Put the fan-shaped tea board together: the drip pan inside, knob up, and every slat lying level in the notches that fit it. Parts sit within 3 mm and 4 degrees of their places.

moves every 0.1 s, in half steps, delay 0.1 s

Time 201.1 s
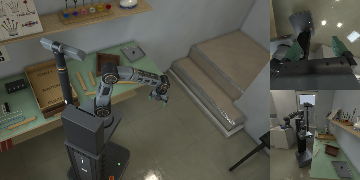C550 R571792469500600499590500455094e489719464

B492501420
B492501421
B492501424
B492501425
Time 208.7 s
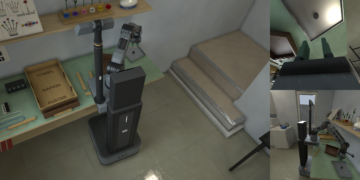C550 R538846682500600500597500524039e514751610

R489574563503506501500
R493552538
R499530514500502500500
R502510504
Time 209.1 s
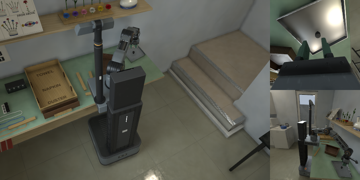C550 R536860693500600500598500521039e514771621

hold
R500500500
hold
hold
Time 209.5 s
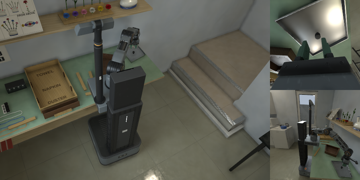C550 R536861693500600500598500520039e514772621

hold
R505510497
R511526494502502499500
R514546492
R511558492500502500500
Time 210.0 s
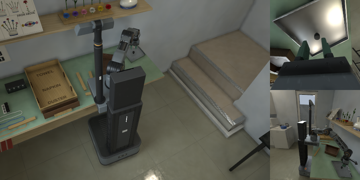C550 R537863693500600500598500520039e515773622

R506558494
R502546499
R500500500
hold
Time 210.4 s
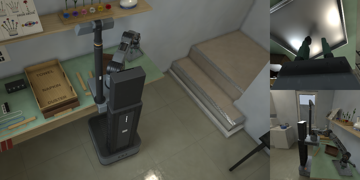C550 R538872692500600500598500519039e516778623

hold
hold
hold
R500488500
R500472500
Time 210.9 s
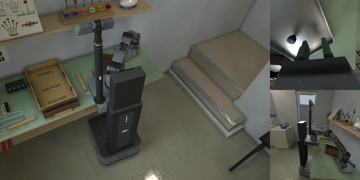C550 R538872692500600500598500519039e516778623

R500452500
R500440500
R499450498498500501500
R499470498
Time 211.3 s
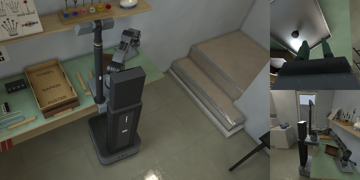C550 R538863692500600500598500519039e515771621

R500492500
R500506500
R500508500
hold
